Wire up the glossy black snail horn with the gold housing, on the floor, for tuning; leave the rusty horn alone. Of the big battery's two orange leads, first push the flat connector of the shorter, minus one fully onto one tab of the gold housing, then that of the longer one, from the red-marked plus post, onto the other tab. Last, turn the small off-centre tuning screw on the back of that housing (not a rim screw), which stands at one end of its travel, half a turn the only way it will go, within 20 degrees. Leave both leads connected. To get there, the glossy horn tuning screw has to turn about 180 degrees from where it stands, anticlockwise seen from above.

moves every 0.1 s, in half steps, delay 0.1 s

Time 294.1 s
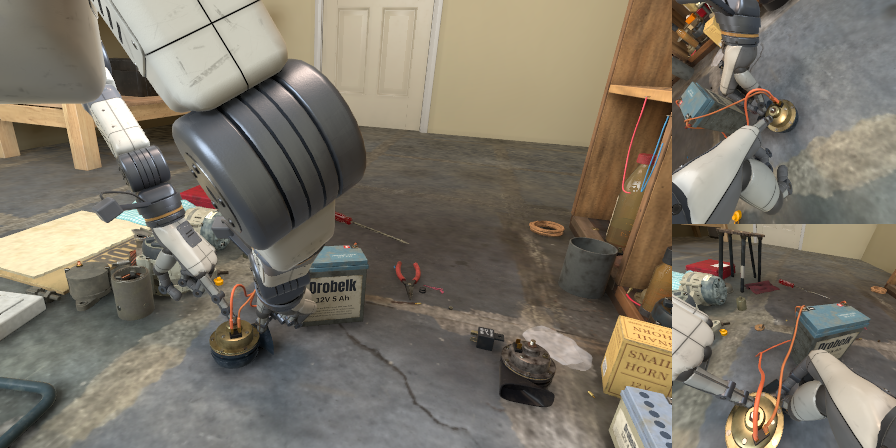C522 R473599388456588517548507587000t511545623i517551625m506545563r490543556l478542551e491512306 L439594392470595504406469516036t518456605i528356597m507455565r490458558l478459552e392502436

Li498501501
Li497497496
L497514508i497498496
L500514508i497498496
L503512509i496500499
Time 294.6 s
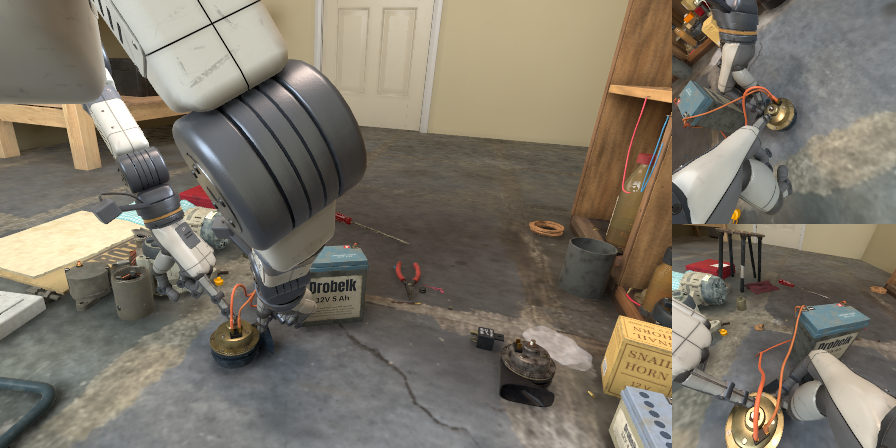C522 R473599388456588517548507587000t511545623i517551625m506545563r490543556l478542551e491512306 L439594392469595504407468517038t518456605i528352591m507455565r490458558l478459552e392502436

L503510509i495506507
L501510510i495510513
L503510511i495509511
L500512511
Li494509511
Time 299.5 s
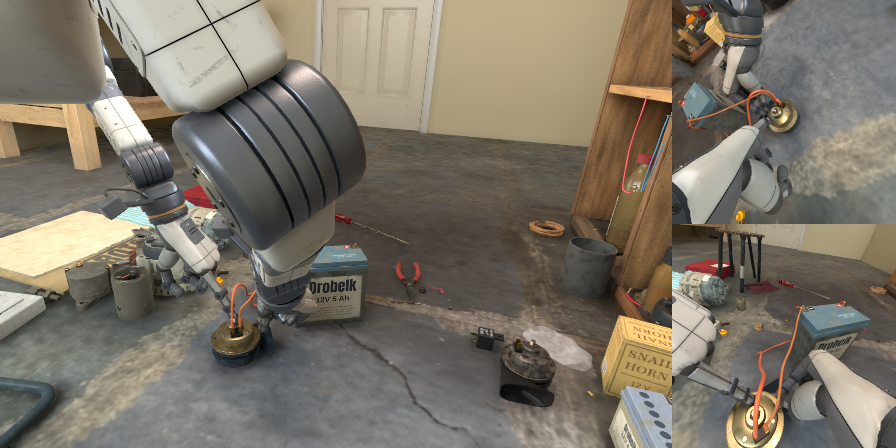C522 R474599388456588517549507587000t511546623i517552625m506545563r490543556l478542551e491512306 L440592393469595505406468516034t518456605i528360600m507455565r490458558l478459552e392502436

L496496496i499502502
L499490499i498492493
L500490506i498488487
L501494513i499492490
L498498516i500499498
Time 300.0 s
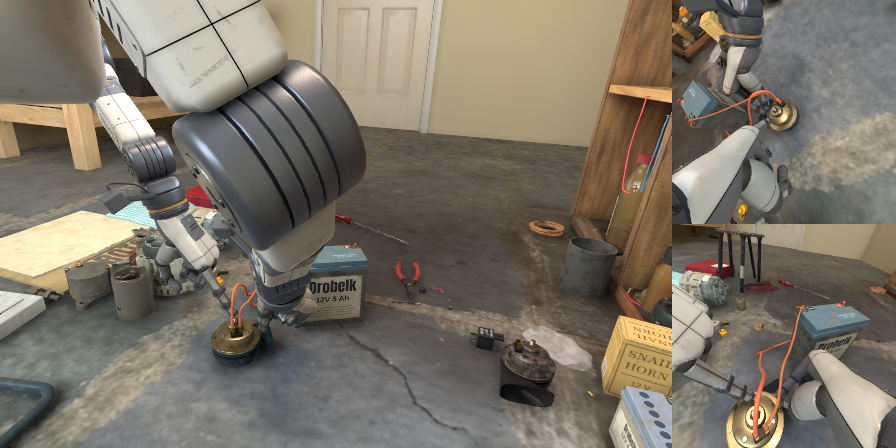C522 R474599388456588517549507587000t511546623i517552625m506545563r490543556l478542551e491512306 L440590393465593506408464515036t518456605i525356596m507455565r490458558l478459552e393502437

L497502517i501499498
L498502513
Li501497496
Li501497496
hold
hold
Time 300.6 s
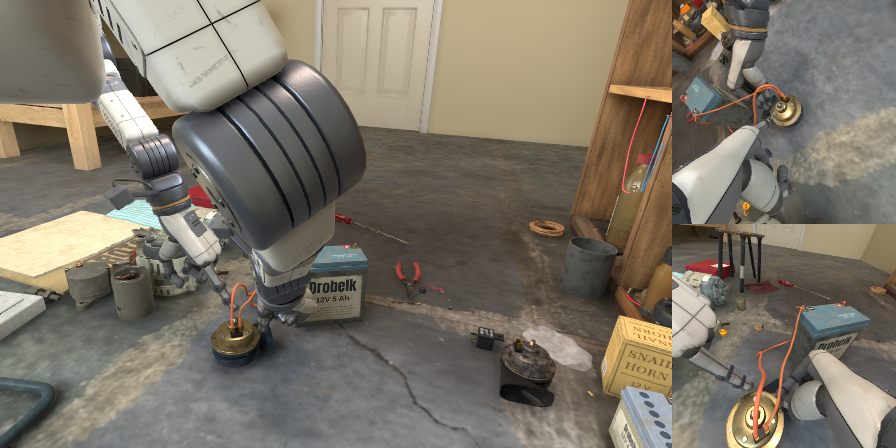C522 R474599388456588517549507587000t511546623i517552625m506545563r490543556l478542551e491512306 L439590396464593506408464515036t518456605i526356597m507455565r490458558l478459552e393500439

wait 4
L504502493
L510504485
L507506487
L503506494
hold
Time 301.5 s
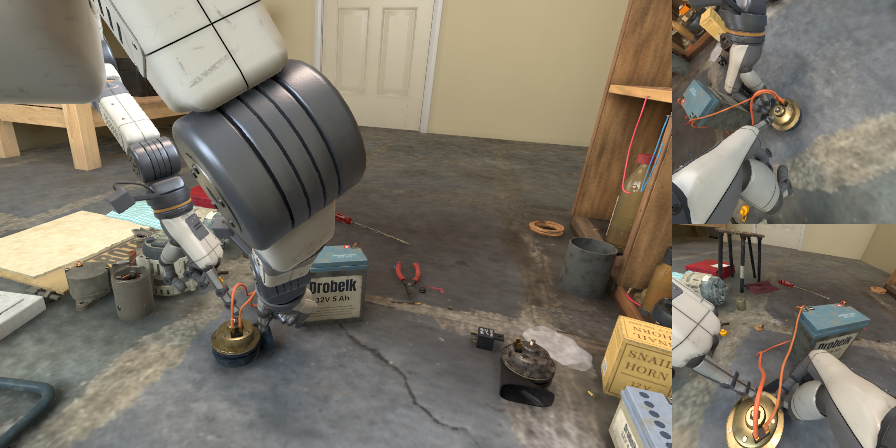C522 R474599388456588517548507587000t511546623i517552625m506545563r490543556l478542551e491512306 L441591394464593506408464515036t518456605i526356597m507455565r490458558l478459552e394502437

hold
Li501495492
Li502495492
L500502500i502495492
L497506500i500498497
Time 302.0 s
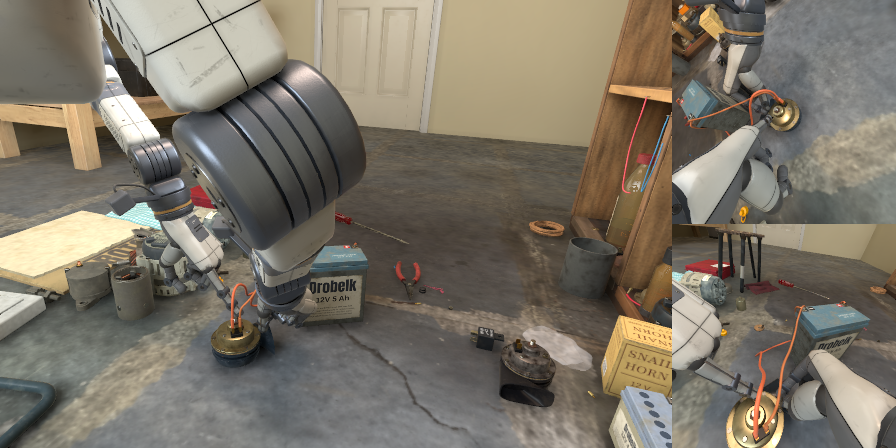C522 R474599388456588517548507587000t511546623i517552625m506545563r490543556l478542551e491512306 L441591394464593506408464515037t518456605i527354594m507455565r490458558l478459552e394502437

L496510499i499500500
L493512498
L492512500i500498497
L490514501i501497495
L490514501i503497494
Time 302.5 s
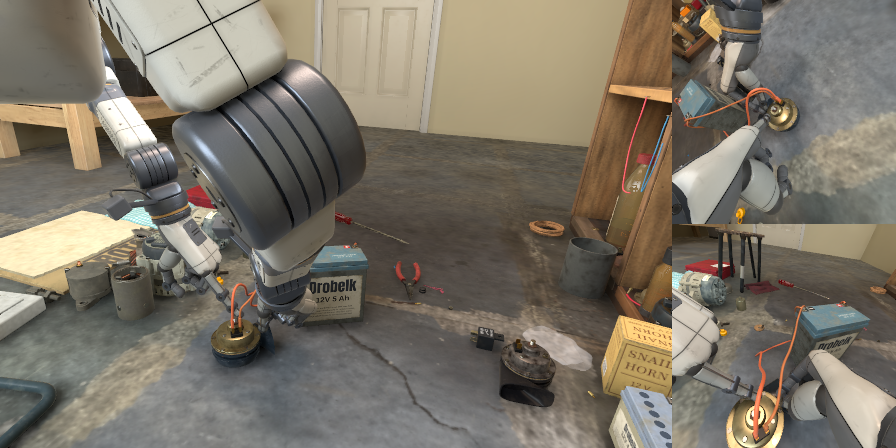C522 R474599388456588517548507587000t511546623i517552625m506545563r490543556l478542551e491512306 L440593393466594505407466515038t518456605i526351590m507455565r490458558l478459552e393503436

Li504498496
Li505499498
Li505500500
Li505502503
Li503506508
L500500500i501510514
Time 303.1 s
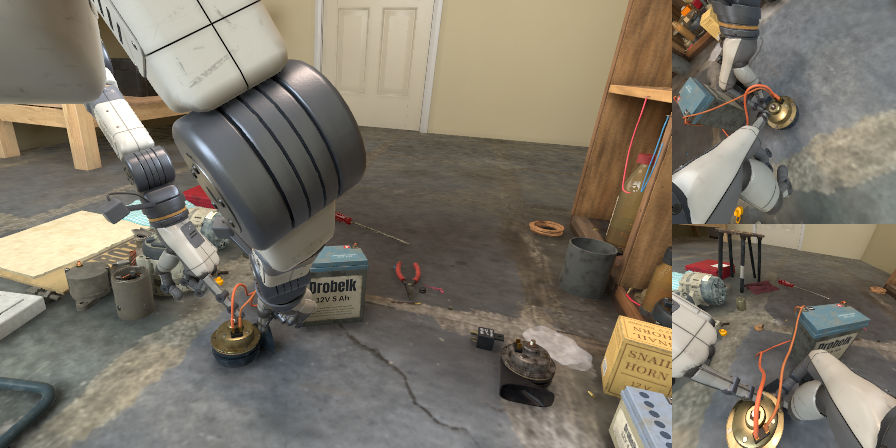C522 R474599388456588517548507587000t511546623i517552625m506545563r490543556l478542551e491512306 L439594394466594505407466514040t518456605i529348585m507455565r490458558l478459552e392503436

L501496499i498513517
L500494500i496514516
L499494501i495514515
L499494504i495514514
L501494504i495511510
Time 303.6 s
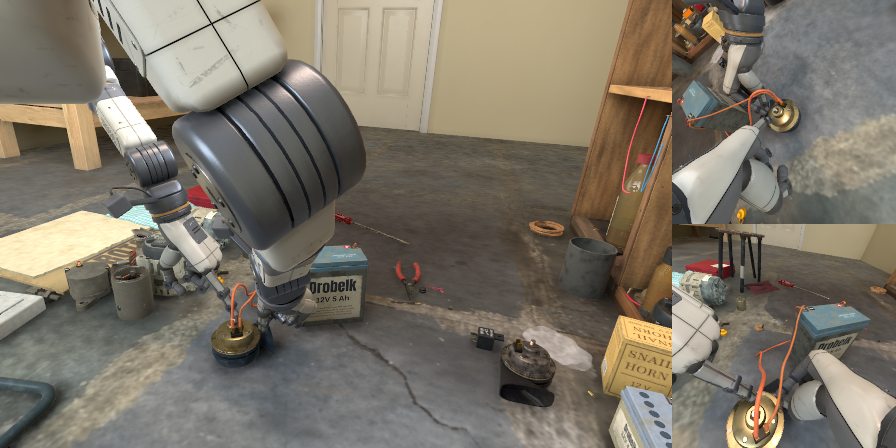C522 R474599388456588517548507587000t511546623i517552625m506545563r490543556l478542551e491512306 L441592393466594505407466515034t518456605i527359599m507455565r490458558l478459552e393502436

L501496501i498502501
Li502491492
Li504489489
Li503492492
Li501500499
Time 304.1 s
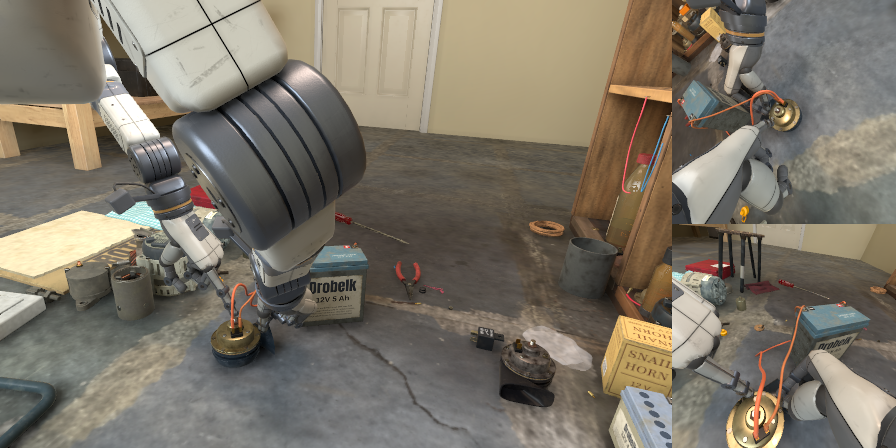C522 R474599388456588517548507587000t511546623i517552625m506545563r490543556l478542551e491512306 L441591394464593506408464515034t518456605i525360601m507455565r490458558l478459552e394502437

hold
hold
Li500500501
hold
hold
hold
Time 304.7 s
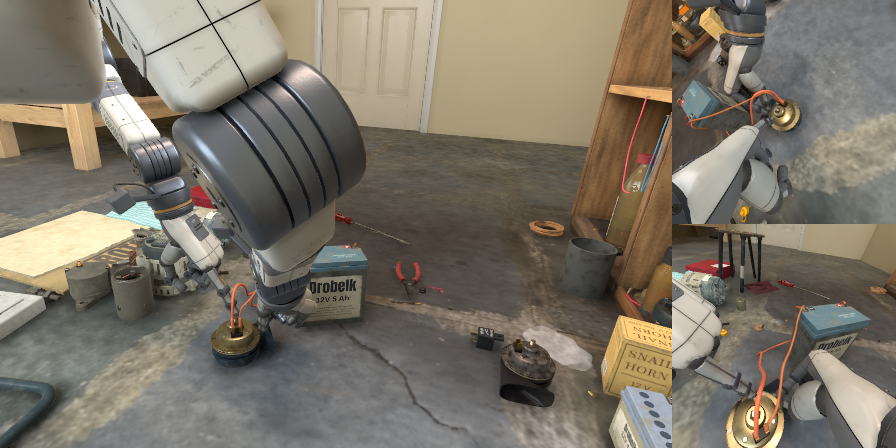C522 R474599388456588517548507587000t511546623i517552625m506545563r490543556l478542551e491512306 L441591394464593506408464515034t518456605i526359600m507455565r490458558l478459552e394502437

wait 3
L504502499
L507504499
L504504499
L500506500i501500499
L497508500i502498496
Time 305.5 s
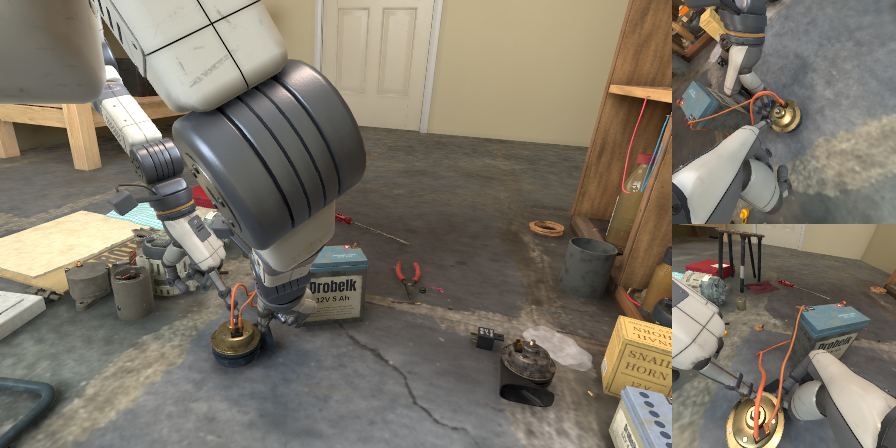C522 R474599388456588517548507587000t511546623i517552625m506545563r490543556l478542551e491512306 L442591394465593506408464515034t518456605i525360601m507455565r490458558l478459552e394503437

L494510500i503497495
Li503498497
L499506499i503500500
Li503506507
hold
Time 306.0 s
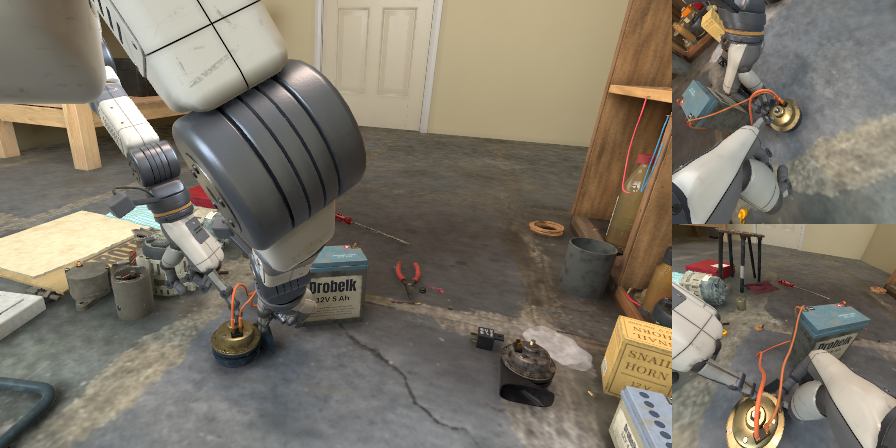C522 R474599388456588517548507587000t510546623i517552625m506545563r490543556l478542551e491512306 L441592394466594505407465515035t518456605i526358597m507455565r490458558l478459552e393503436

L499504499i502506507
L496498499i502506507e511498506
L493488498i502506507
L484482501
L479476504i499499498
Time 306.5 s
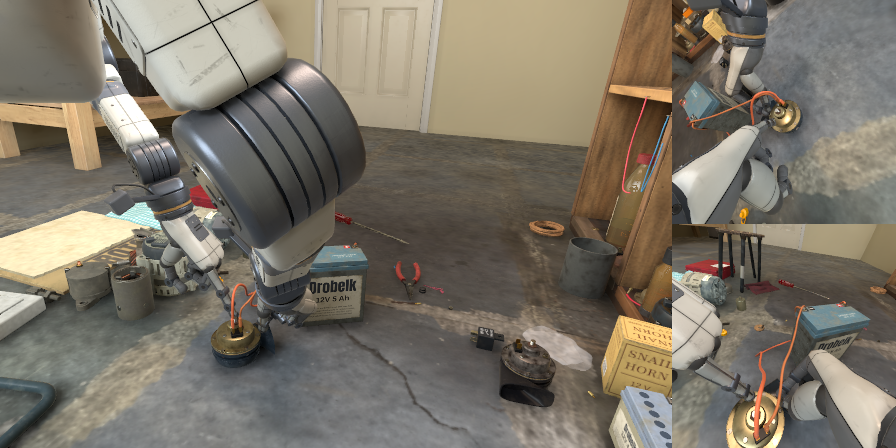C522 R474599388456588517548507587000t510546623i517552625m506545563r490543556l478542551e491512306 L441591393466594505407465515032t518456605i528364605m507455565r490458558l478459552e394502437

L473474504i498496495
L473476504i498494494
L483486503i499493493
hold
L500500500i500499498
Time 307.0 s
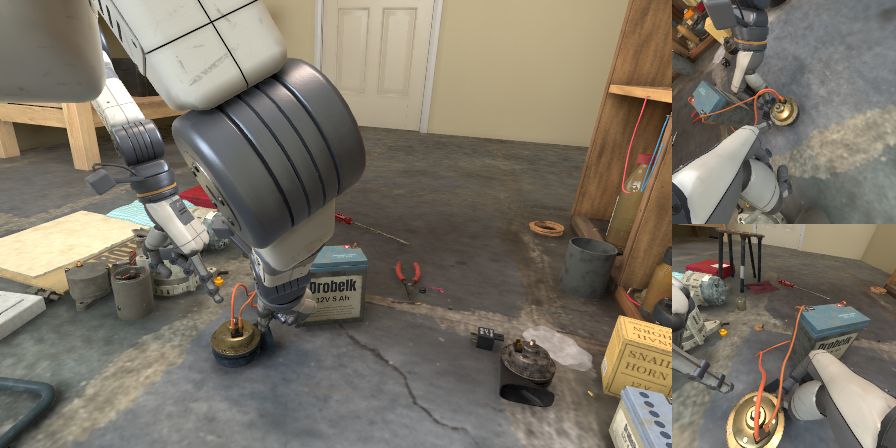C522 R474599388456588517548507587000t510546623i517552625m506545563r490543556l478542551e491512306 L435585394465593506408464515034t518456605i526360602m507455565r490458558l478459552e390496440

hold
Lt500512501i495512511m499501510r500502509l501502508
Li489551524
Lt500510501i490554515
Lr500500502
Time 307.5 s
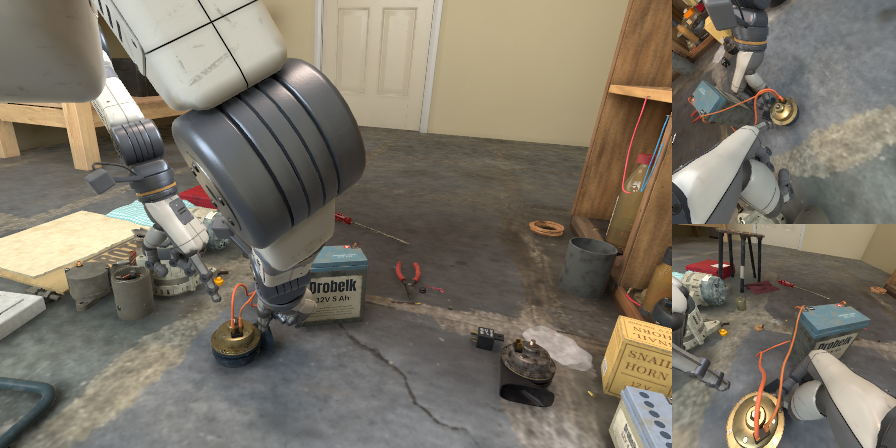C522 R474599388456588517548507587000t510546623i517552625m506545563r490543556l478542551e491512306 L435584394464593506408464515034t518464606i520374613m506457572r490460564l479461558e390496440

Li500522486
Li501512489
Lt500501500i501510492
Lt500503500i501509497
Lt500504500i502513499
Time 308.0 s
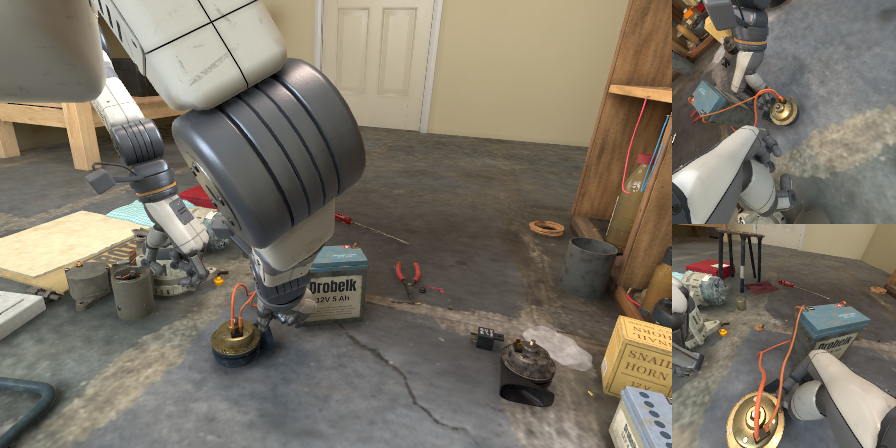C522 R474599388456588517548507587000t510546623i517552625m506545563r490543556l478542551e491512306 L435584394464593506408464515013t517469606i516425608m506456574r490460566l479461560e390496440

hold
Lt500501500i500505500
Lt500498500i500502500
Lt500497500
Lt500499500
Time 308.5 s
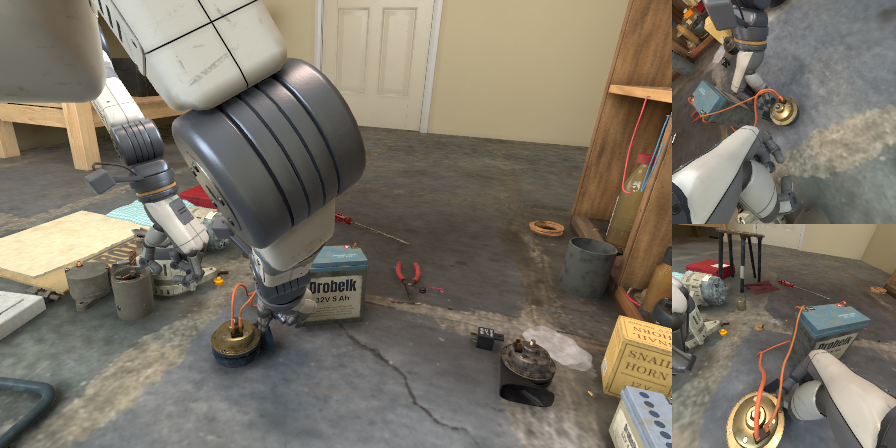C522 R474599388456588517548507587000t510546623i517552625m506545563r490543556l478542551e491512306 L435584394464593506408464515010t517471606i518437608m506456574r490460566l479461560e390496440

Lt500496498i501506498m500500499r500500498l500500498
Lt500499500i500501500m501500500r500500499l500500499
Lt501494498i501506498m500500499r500500499l500500499
Lt500500501i499498501m500500501r500500501l500500501
hold
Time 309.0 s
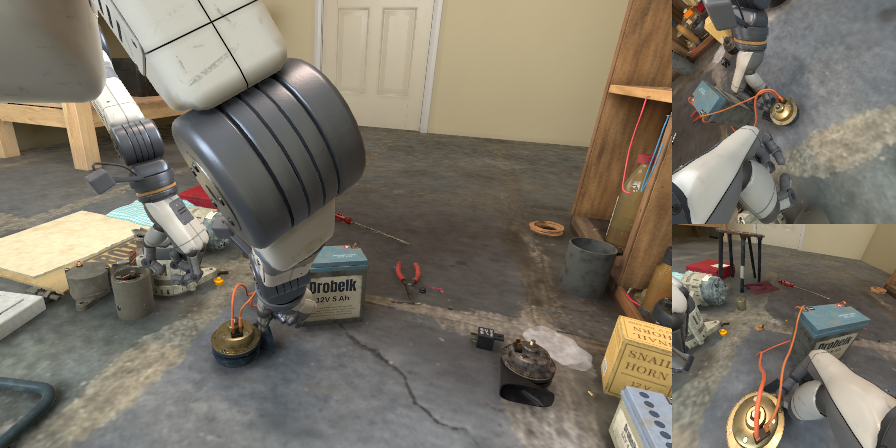C522 R474599388456588517548507587000t510546623i517552625m506545563r490543556l478542551e491512306 L435584394464593506408464515004t517467606i518440607m506456574r490460565l479461559e390496440

hold
L516506493499492487500
L531510486500482475500
L534512484499480470500
L534512484499480470500
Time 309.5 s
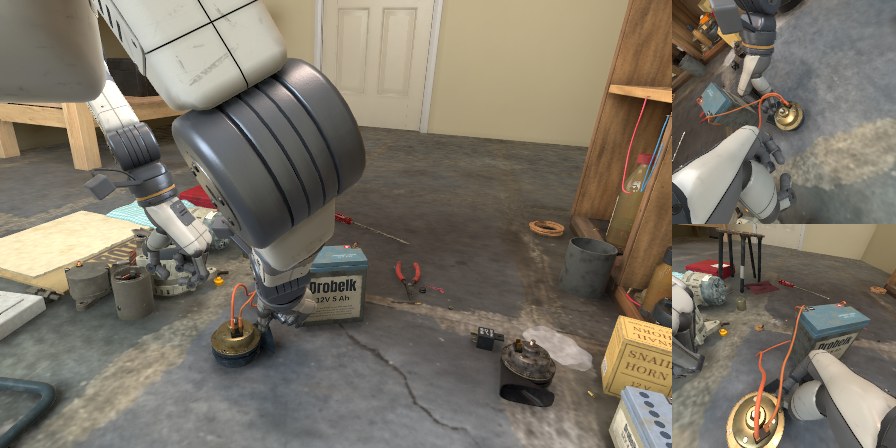C522 R474599388456588517548507587000t510546623i517552625m506545563r490543556l478542551e491512306 L439586393473596504404473508005t517468606i518438608m506456575r490460566l479461560e388498438

L534512484499480470500
L537512484500480472500
L537512484500480475500
L538514485500478480500
L543518489500474489500
